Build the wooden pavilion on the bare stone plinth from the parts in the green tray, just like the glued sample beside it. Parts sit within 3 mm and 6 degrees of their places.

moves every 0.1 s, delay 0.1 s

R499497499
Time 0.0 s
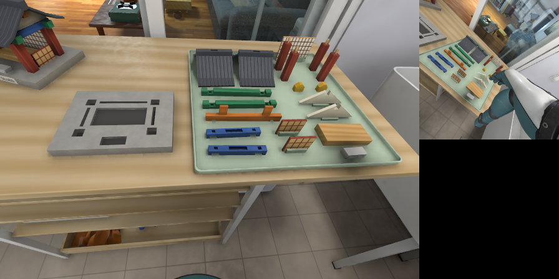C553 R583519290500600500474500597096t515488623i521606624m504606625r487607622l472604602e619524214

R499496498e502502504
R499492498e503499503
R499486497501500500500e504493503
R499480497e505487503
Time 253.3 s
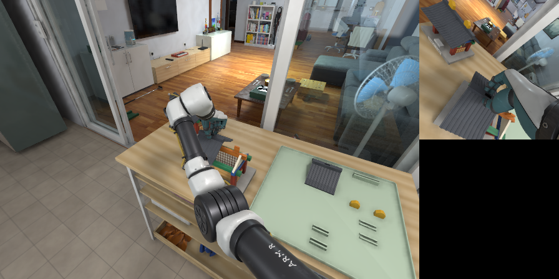C538 R498612397502600501551498586010t515535624i523560625m506560625r490542556l478542551e502596304

R500503499
R500504499
R499504498t500519493i499490497r500501500
R499504498
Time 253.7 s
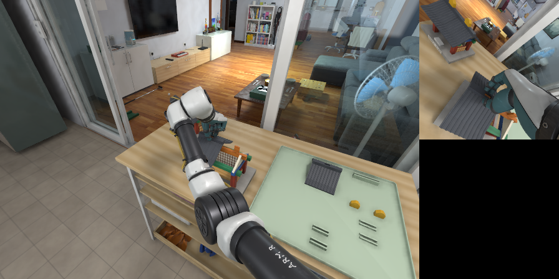C538 R498614398502600501551498586010t515535624i523560625m506560625r490542556l478542551e502597303

R499504498
R500503499
R500503499
R499502499
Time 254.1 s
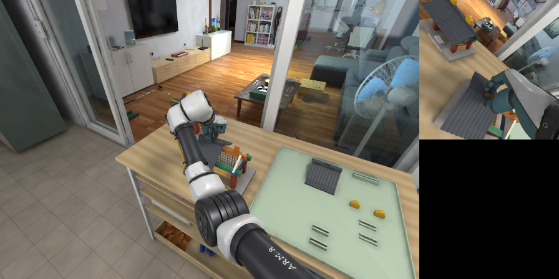C538 R498617398502600501551498586010t515534624i524560625m506560625r490543556l478542551e502598303

hold
R499499498
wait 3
Rt501511497i499495499m500494498
Rt500501500i500499500m500499500
Rt500498500i500502500m500502500
R499498499t500496500i500504500m500504500
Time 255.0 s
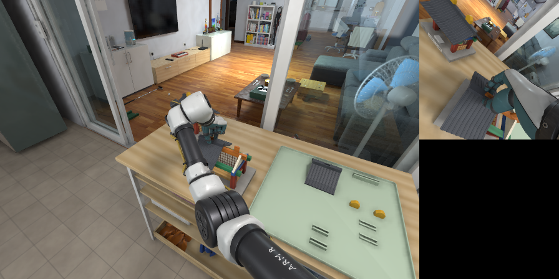C538 R498617398502600501551498586013t515533625i524561626m507561626r490543556l478542551e502598303

R499492499t500494499i500506499m500506499r500499502l500499501
R501484499t500494500i500506500m500506500r500497503l500498504
R507474498t500496500i500503500m500503500r500498506l501497504
R517470497r500500505l501499505
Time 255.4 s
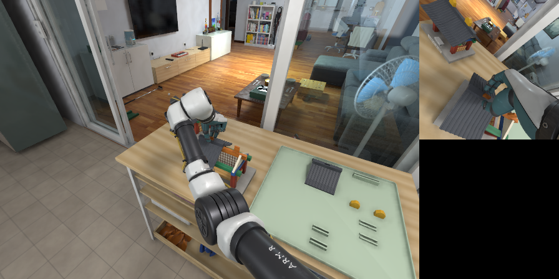C538 R499614397502600501551498586024t515527624i524567625m507567625r490541558l478540553e502597303

R532482496r500500504
R546497496500501500500l500500502
R553507496r500500502l500500502
R554508496i500501500r500500502
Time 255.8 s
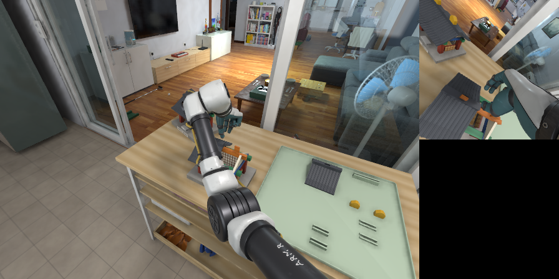C538 R517609396502600501551498586025t514526624i524567625m507567626r490541563l478539557e513601306

R553508495r500500502l500500502
R552507495
R552507495500501500500r500499501
R552507496m500501500r500499501l501500501
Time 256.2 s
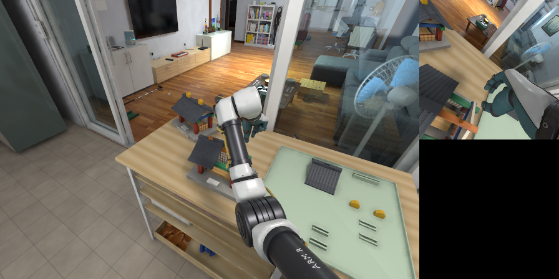C538 R537613395501600501551498586026t514526624i524568625m507567626r490541565l478539559e524606306

R553507496
R553507495
R553507495500500500500
R553507496500501501500t501499500
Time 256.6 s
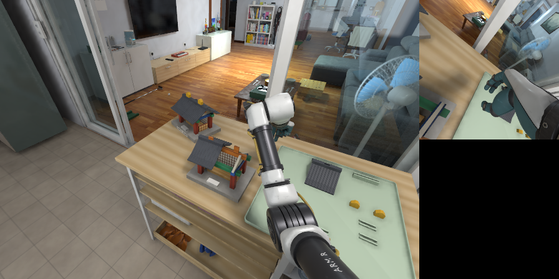C538 R560617394501600501552499585026t514526624i524568625m507568626r490540566l479539560e543610304

R553507496
R552507495
R552508495
R552508495i499501500
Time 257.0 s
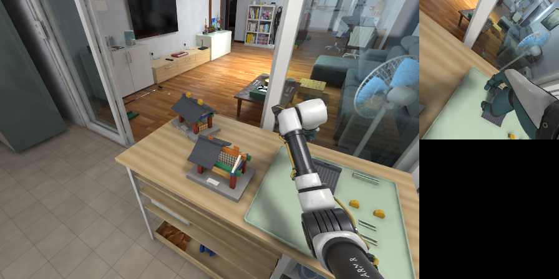C538 R585621392500600501553499585027t515525624i524568625m507568626r490540566l479539560e566609299

R553507496500501500500
R553507496
R549510496
R543514495
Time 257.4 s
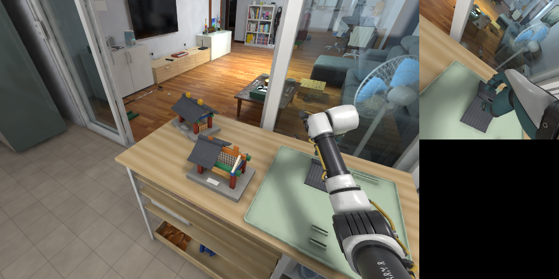C538 R605625391500600500553500585028t515525624i523569625m507568626r490540566l479539560e576605296

R531520496
R518524497
R508522498
R502516499
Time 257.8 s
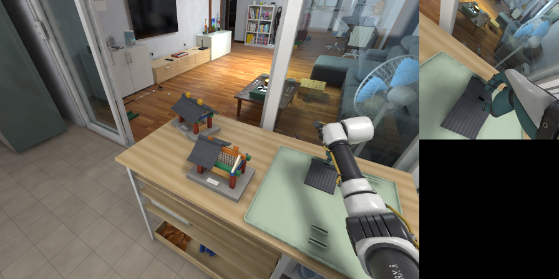C538 R617635390500600500553500585028t515525624i523569625m507568626r490540566l479539560e581603294

R499507499
hold
R499498498
hold
hold
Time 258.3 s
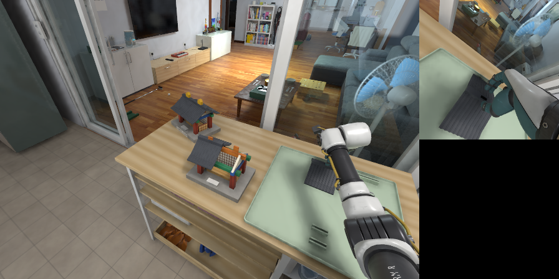C538 R617638390500600500553500585028t515525624i523569625m507568626r490540566l479539560e581604293

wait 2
R499502498500501500500t500501500i500499500m500499500
R499507497t499500500
R499510497t500505499i500497499m500497499r500500499l500500499
R499508498t500504500i500495500m500495500r500501500l500499500
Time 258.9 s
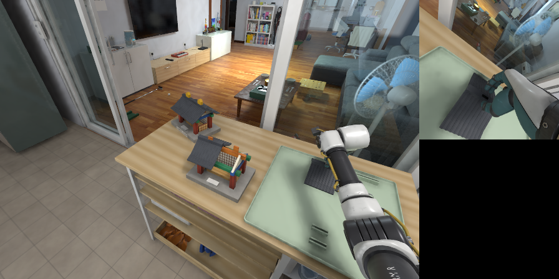C538 R618641390500600500554500584027t515526624i523568625m507567626r490540566l479539560e581605293

R499505499t500504500m500495500
Rm500495500r500500501l500500501
R499499499t500503500i500495500m500495500
Rt500503500i500495500m500495500
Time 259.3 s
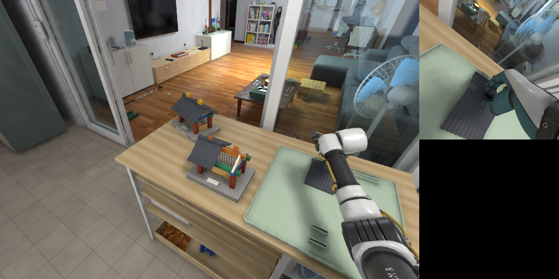C538 R617643390500600500554500584016t515530624i523563625m507561625r490540566l479539560e580606293

Rt500504500i500495500m500495500
Rt500499500i500495500m500500499
Rt500504499i500498499m500497499
Rt501512497i499495498m499494497r500500498l500500498
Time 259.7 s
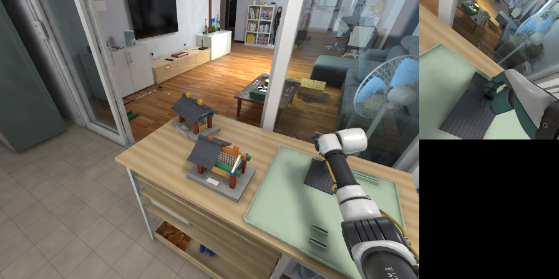C538 R617643390500600500554500584014t515530625i524559626m507559626r490540566l479539560e580606293

R500497498t502520494i499493497m499491496r500500497l501500497
R499491498t502521493i499492497m499490496
R498484498i499490497r500500497l501501497
R490473495m499489495r500500497
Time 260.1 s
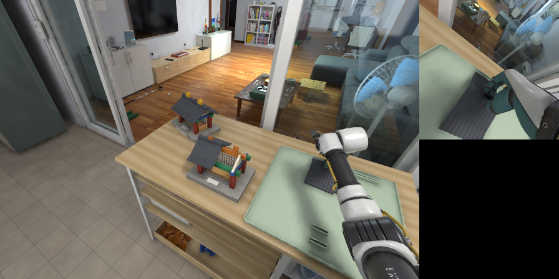C538 R617641390500600500554500584011t515532624i524558625m506558626r490540563l479539557e580605292

R480466492l500500498
R467467488r500500497l500500498
R457472485
R452476485499499500500t502520493r500500497l500501498
